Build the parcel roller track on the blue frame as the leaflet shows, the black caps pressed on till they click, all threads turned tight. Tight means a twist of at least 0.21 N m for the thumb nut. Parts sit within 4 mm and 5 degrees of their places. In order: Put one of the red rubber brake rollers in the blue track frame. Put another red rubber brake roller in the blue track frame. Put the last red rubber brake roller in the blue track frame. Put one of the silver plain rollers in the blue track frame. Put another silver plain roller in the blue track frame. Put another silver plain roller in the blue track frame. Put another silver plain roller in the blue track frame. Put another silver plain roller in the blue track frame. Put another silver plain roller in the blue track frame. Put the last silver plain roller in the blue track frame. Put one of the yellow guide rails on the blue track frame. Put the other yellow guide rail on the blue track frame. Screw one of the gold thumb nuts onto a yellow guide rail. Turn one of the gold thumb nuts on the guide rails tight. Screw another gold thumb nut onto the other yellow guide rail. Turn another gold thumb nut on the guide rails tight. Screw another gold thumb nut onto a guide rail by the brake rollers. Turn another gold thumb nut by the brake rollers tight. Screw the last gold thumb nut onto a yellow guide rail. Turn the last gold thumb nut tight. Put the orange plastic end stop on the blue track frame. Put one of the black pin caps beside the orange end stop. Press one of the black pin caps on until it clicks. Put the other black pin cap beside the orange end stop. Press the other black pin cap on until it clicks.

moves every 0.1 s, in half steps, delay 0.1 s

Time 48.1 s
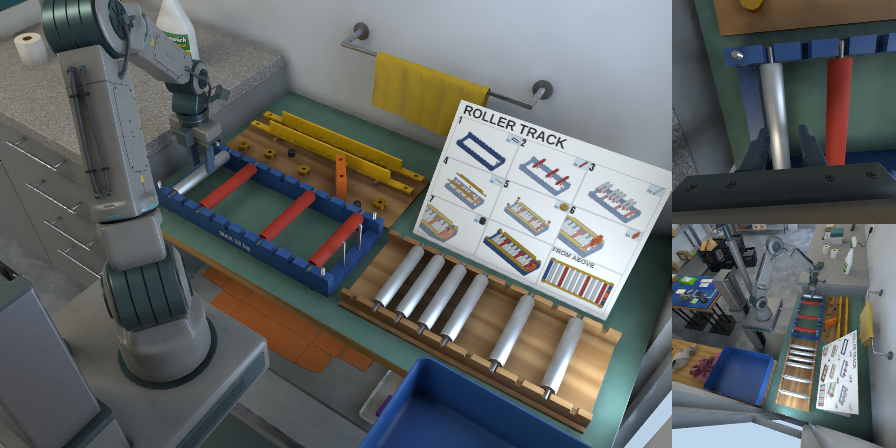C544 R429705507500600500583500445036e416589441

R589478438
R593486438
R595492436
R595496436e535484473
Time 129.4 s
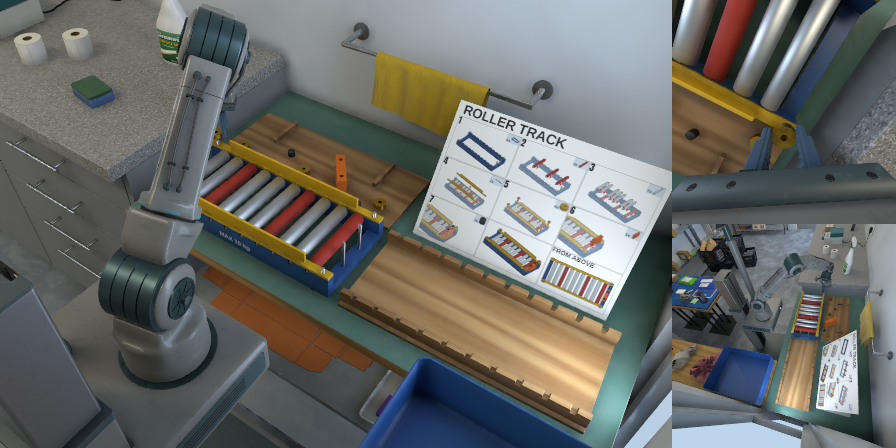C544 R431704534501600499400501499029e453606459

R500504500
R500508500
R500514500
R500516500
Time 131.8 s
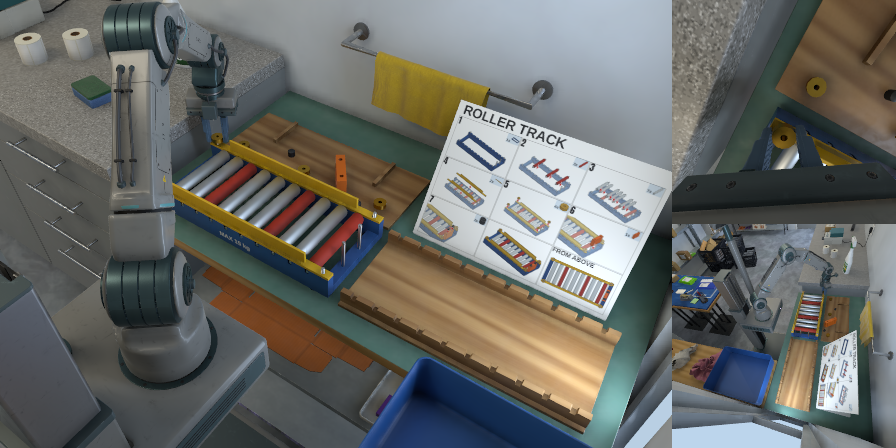C544 R431707535500600501598501480028e424603459

R500502497500622500500
R500502497500620500500
R500502497498620501500
R500502497498620501500
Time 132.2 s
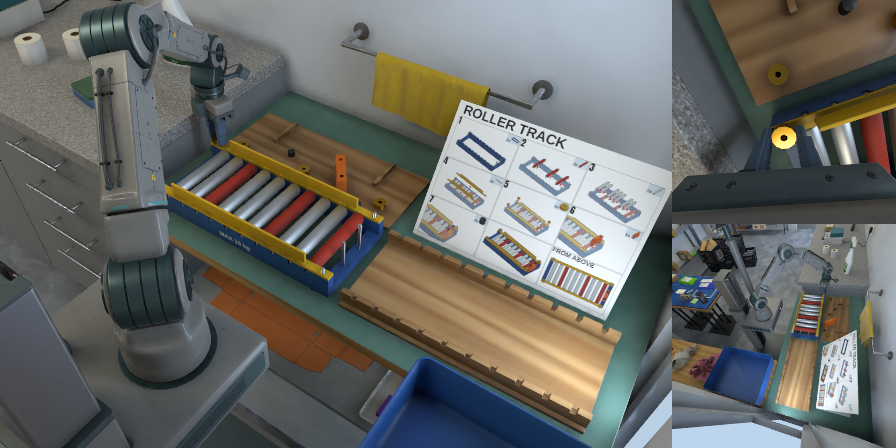C544 R431707535500600501556501417028e418604459

R500502497500620500500
R500502497499620498500
R500502497500620500500
R500502497500620500500e458522505
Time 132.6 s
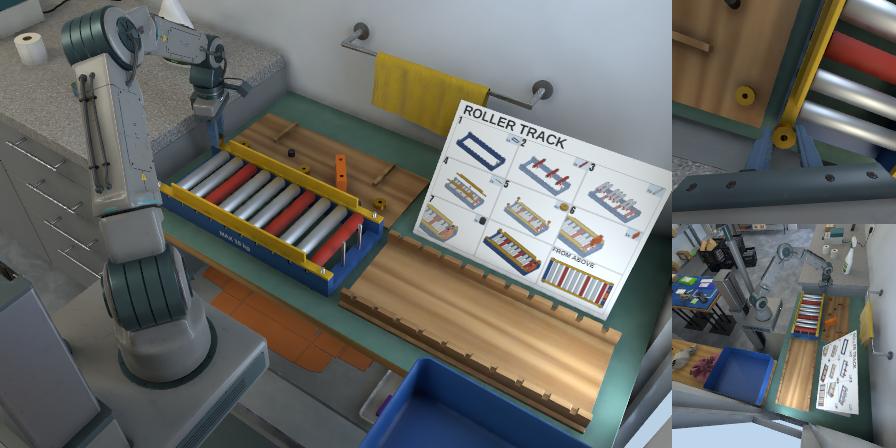C544 R431707535500600501463501407028e409607460

R500502500500620500500
R500502500499620498500
R500502500500620500500
R500502500500620500500
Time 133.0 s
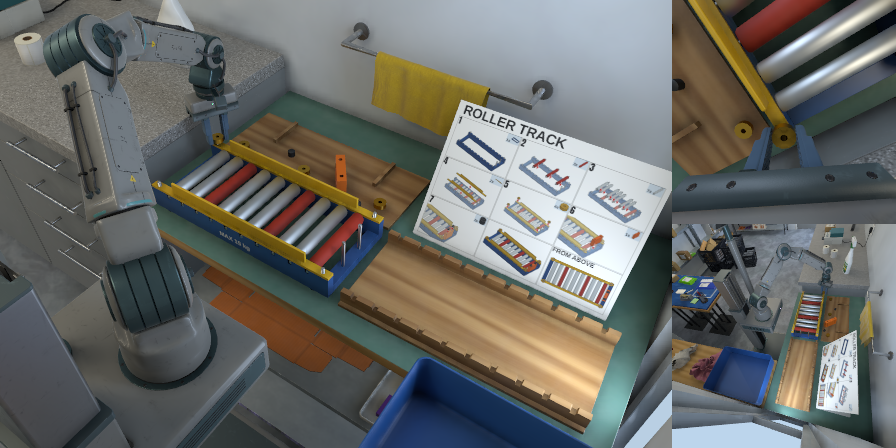C544 R431707534500600500405500468028e401612460

R500502500500614500500
R500502500500588500500
R500502500500556500512
R500502500500526500500
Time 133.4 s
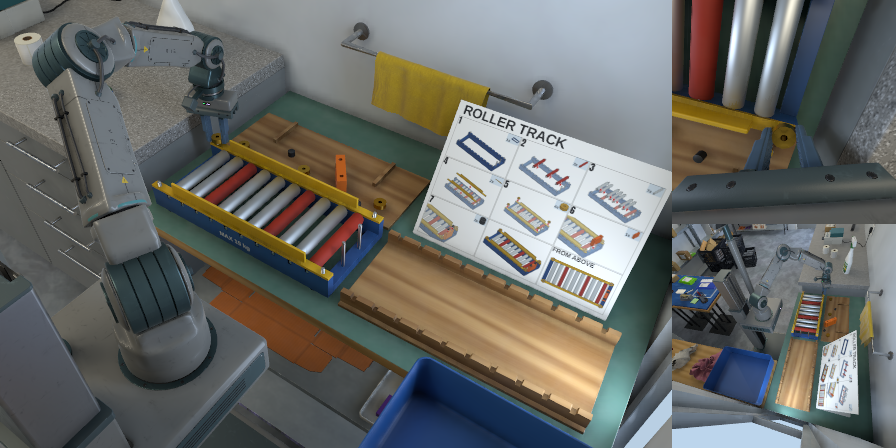C544 R431707535500600500405500531028e396615461

R500502500500508500500
hold
hold
hold
R502500499500450500500
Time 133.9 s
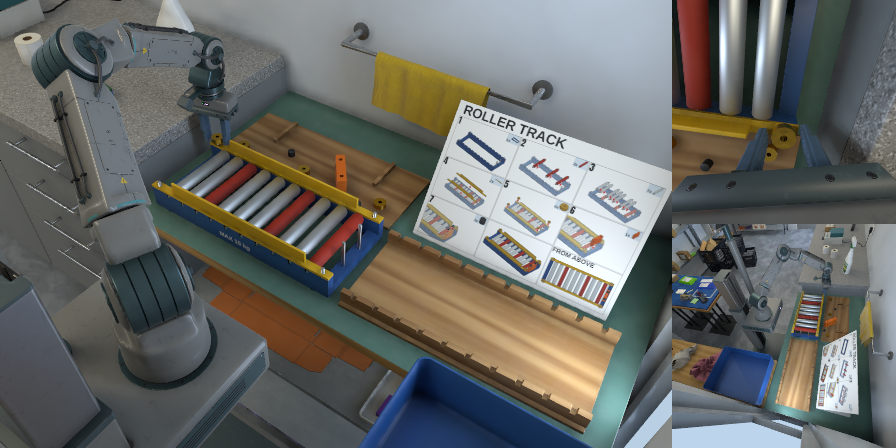C544 R431707535500600500406500534040e396616461

R502498499500402500500e522482498
R502498499500378500500
R500500500500376500500
R500500500500376500500
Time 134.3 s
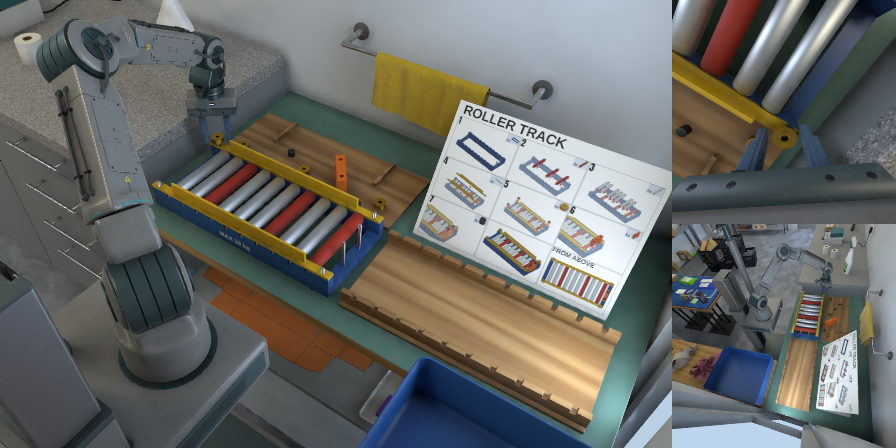C544 R431707534500600500405500468040e402611460

R502498499500378500500
R500498500500376500500
R500500500500376500500
R500500500500376500500
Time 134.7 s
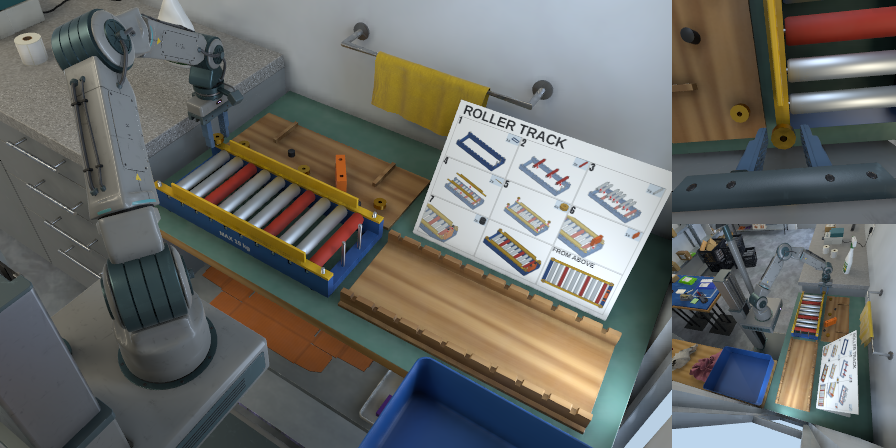C544 R431707534500600500465500406040e410607460

R502500499500378500500
R500498500500378500500e533490500
R500500500500376500500
R500500500500376500500
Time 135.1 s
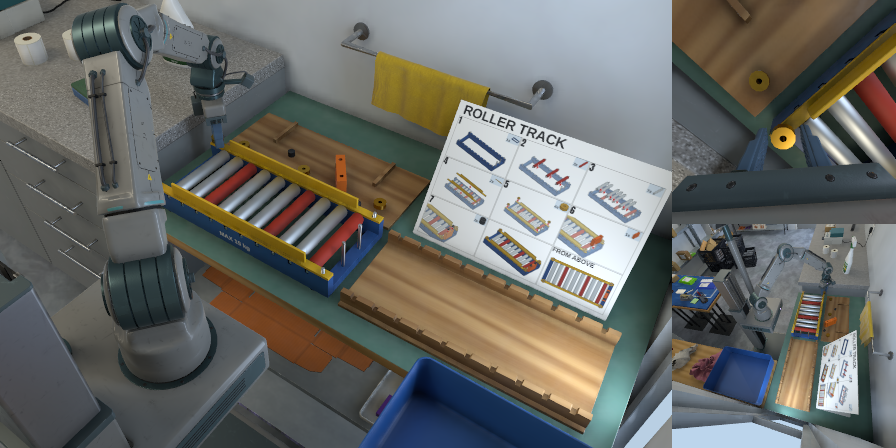C544 R431707534500600501551501414040e417604459

R503500500500378500500
R500500500500378500500
R498500501500376500500
R500498500500376500500
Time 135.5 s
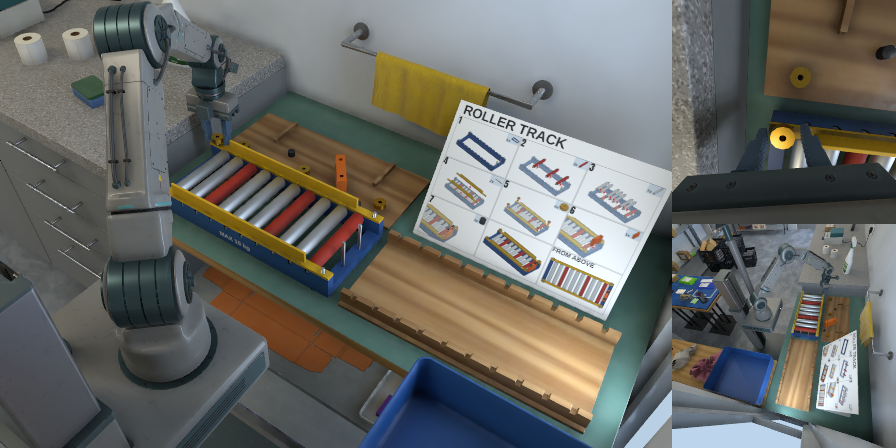C544 R431707534500600501597500474040e424603459

R502498499500376500500
R500500500500376500500
R500500500500378500500e528502501
R500500500500378500500
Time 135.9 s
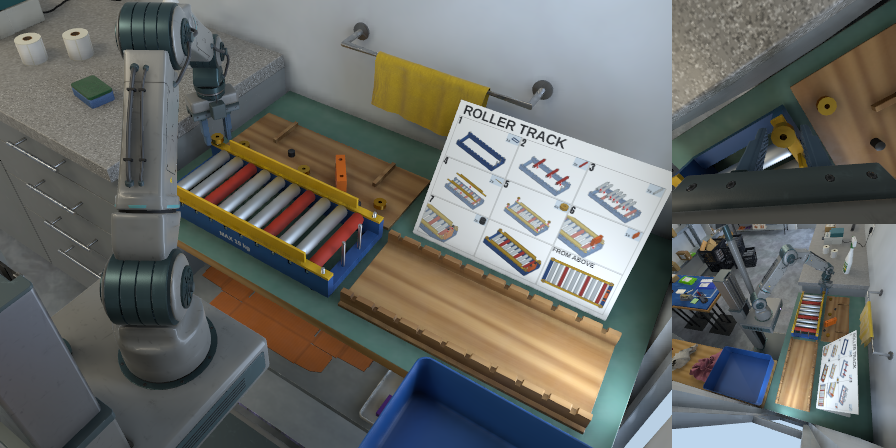C544 R431707535499600500573500568040e434603459

R499500498500376500500
R500500500500376500500
R500500500502378499500
R499500498500378500500
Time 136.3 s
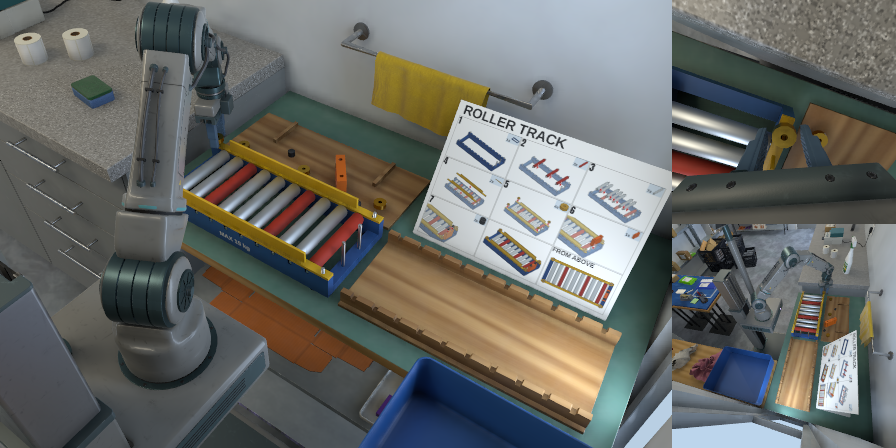C544 R431707534500600499494501600040e441604460

R499500498500376500500
R500500500500376500500
R500498500500376500500
R502500499500378500500
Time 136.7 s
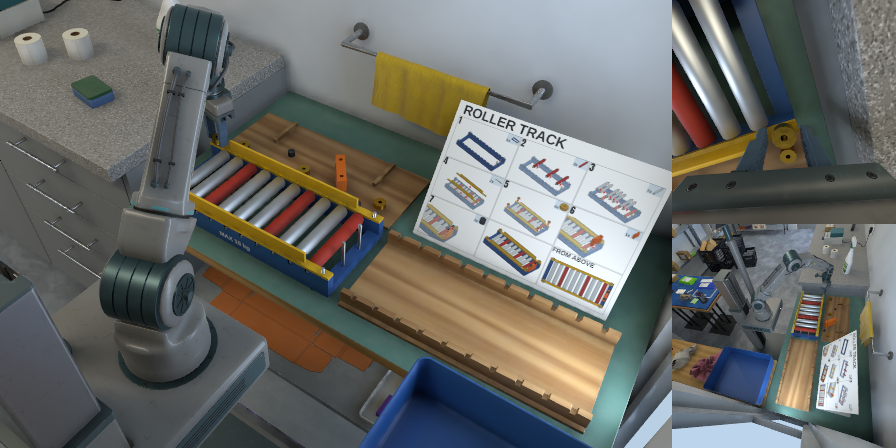C544 R431707534500600499418501558040e449606460

R502500499500384500500
R500500500501410502500
R500500500500444500460
R500500500500474500500
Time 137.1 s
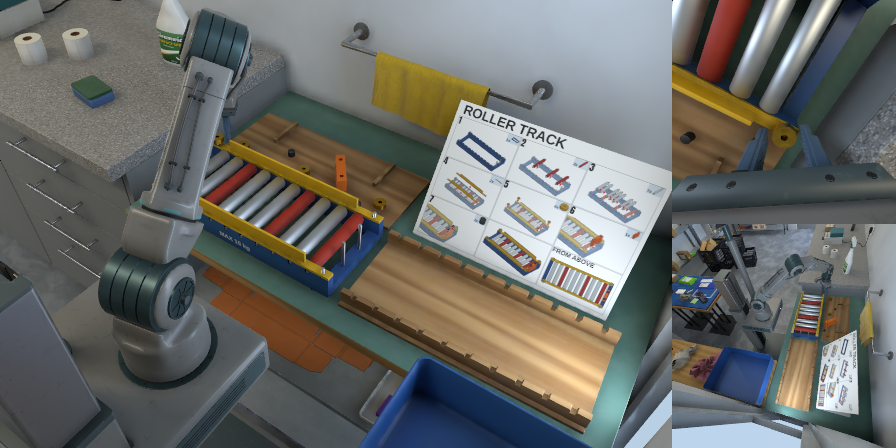C544 R431707534500600500401500488040e455608460

hold
hold
hold
hold
R500500500500550500500
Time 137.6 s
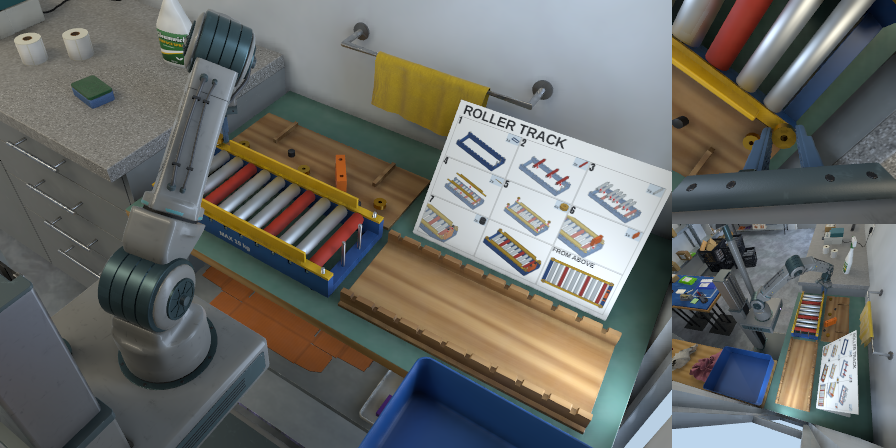C544 R431707534501600499402500481029e456608460

R500500500500598500500
R500500500500622500500
R500500500500624500500
R500500500500624500500
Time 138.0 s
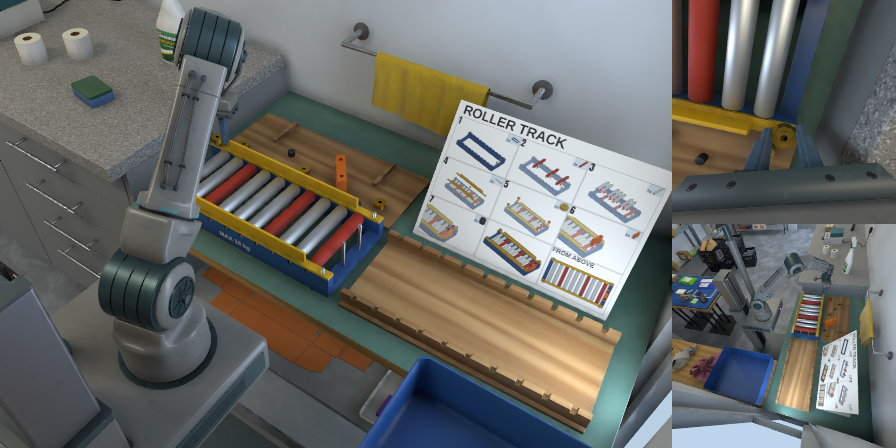C544 R431707534500600499407501536029e451606460

R500500500500622500500
R503500500500622500500
R503500500500624500500
R503500500500624500500
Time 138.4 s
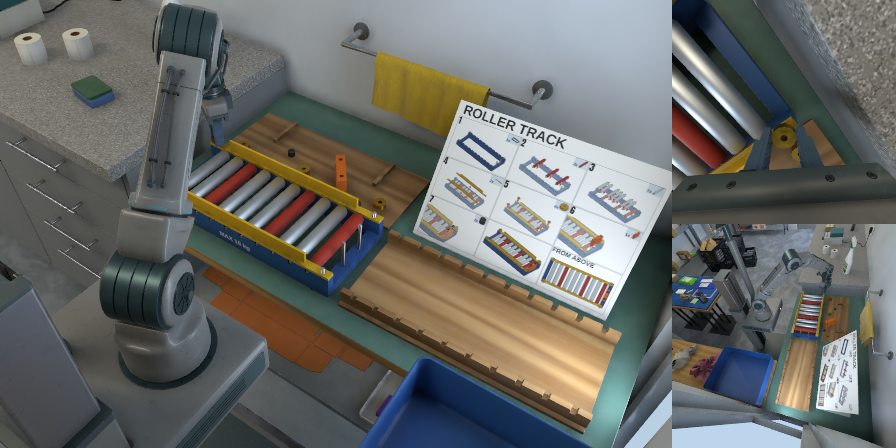C544 R431707534500600499469500595029e443604460

R503500500500624500500
R502500499500624500500
R502500499500624500500
R502500499500624500500
